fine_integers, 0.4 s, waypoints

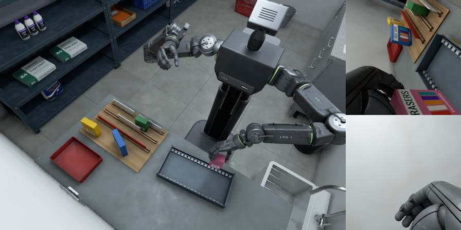R 445 -206 578, 56 80 -20, 81 -48 33, 17, tips 13 24 104, 18 54 106, 3 54 105, -10 55 102, -23 57 92. L 518 107 242, 49 13 -86, -25 97 0, 47, tips 13 -9 105, 18 -68 105, 3 -68 105, -11 -69 102, -23 -64 92. Base. Camera 968 83 1121, -50 -25 -83, -53 84 6
44537,-20618,57784,-17297,-13227,-16858,1726,1284,2425,10430,1768,5414,10576,339,5409,10541,-1048,5496,10235,-2291,5672,9174,51756,10655,24166,-3272,25945,947,4659,1310,-917,10463,1800,-6837,10526,345,-6836,10548,-1091,-6851,10196,-2312,-6398,9151,0,0,0

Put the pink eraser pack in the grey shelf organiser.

44530,-20593,57791,-17303,-13230,-16869,1702,1294,2402,10433,1764,5408,10577,339,5440,10480,-1050,5489,10237,-2289,5656,9172,50213,11281,20744,-1706,26135,429,3208,1246,-2699,10243,1694,-5917,10447,394,-6226,10447,-1074,-6542,10135,-2312,-6383,9152,0,-1,0
